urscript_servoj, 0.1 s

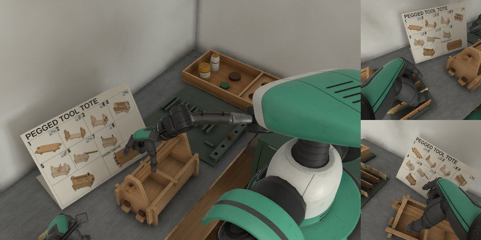R joints 51 15 -56 110 26 -89 68, 457 82 247, -1 30 -96, 100 7 1, 66, tips 15 -7 124, 15 104 124, 6 43 74, -10 40 66, -21 39 60. L joints 64 90 -80 104 122 -36 -8, 439 336 193, -9 -50 -86, -98 17 0, 20, tips 15 -22 124, 15 -71 125, 6 -44 74, -10 -40 66, -21 -39 60. Torso joints 357. Base. Camera -97 566 1131, 45 -55 -70, -77 -63 0
servoj([0.8911, 0.2666, -0.9752, 1.9173, 0.4618, -1.5527, 1.1855]) # right
rq_move(81) # right
set_thumb([0.015, -0.007, 0.124]) # right
set_index([0.015, 0.104, 0.124]) # right
set_middle([0.006, 0.043, 0.074]) # right
set_ring([-0.010, 0.040, 0.066]) # right
set_little([-0.021, 0.039, 0.060]) # right
servoj([1.1191, 1.5785, -1.3937, 1.8218, 2.1323, -0.6352, -0.1356]) # left
rq_move(201) # left
set_thumb([0.015, -0.022, 0.124]) # left
set_index([0.015, -0.071, 0.125]) # left
set_middle([0.006, -0.044, 0.074]) # left
set_ring([-0.010, -0.040, 0.066]) # left
set_little([-0.021, -0.039, 0.060]) # left
set_torso([0.357])
set_base([0.000, 0.000, 0.0000])

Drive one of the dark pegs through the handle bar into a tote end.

servoj([0.8564, 0.3411, -0.9336, 1.9777, 0.4409, -1.5758, 1.2243]) # right
rq_move(131) # right
set_thumb([0.015, 0.007, 0.124]) # right
set_index([0.015, 0.091, 0.125]) # right
servoj([1.1193, 1.5786, -1.3934, 1.8230, 2.1305, -0.6349, -0.1337]) # left
rq_move(202) # left
set_thumb([0.016, -0.022, 0.124]) # left
set_middle([0.006, -0.043, 0.074]) # left
set_little([-0.021, -0.039, 0.059]) # left
set_base([0.000, 0.000, 0.0001])
